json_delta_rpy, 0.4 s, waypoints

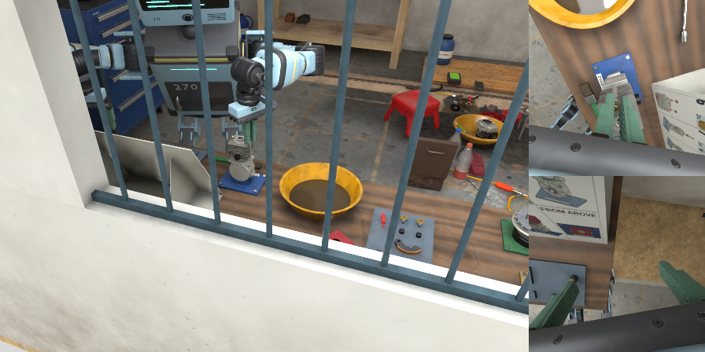R 496 -284 167, -1 -1 -100, 0 -100 1, 110. L 599 218 178, 1 0 -100, 63 -78 1, 9. Base. Camera 1686 266 846, -80 0 -60, 0 100 -1

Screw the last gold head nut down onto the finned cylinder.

{"right": {"position": {"x": -0.8, "y": -0.2, "z": 0.5}, "rotation": {"roll": 0.3, "pitch": -0.9, "yaw": 0.0}}, "left": {"position": {"x": 0.0, "y": -4.0, "z": 0.0}, "rotation": {"roll": -0.1, "pitch": 0.3, "yaw": -29.4}, "grip": 0.22}, "base": {"forward": 0.0, "left": -0.4, "turn_left": 0.0}}
